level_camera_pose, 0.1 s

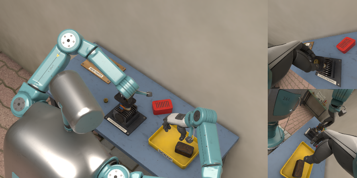R 177 1497 975, 0 100 1, -75 -1 66, 53, tips 15 13 125, 21 81 125, 4 80 126. L -5 1503 1162, 0 100 0, 10 0 -100, 26, tips 15 -26 124, 21 -68 126, 4 -67 125. Base. Camera 1680, 1 78 63, 100 -1 0
R544874494500600501425499566053t500500500i500500500m500500500 L499876540500600500510500400026t500500500i500500500m500500500 B500500500

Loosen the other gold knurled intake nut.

R544874494500600500425500566053 L499876540500600500460500409026m500499500
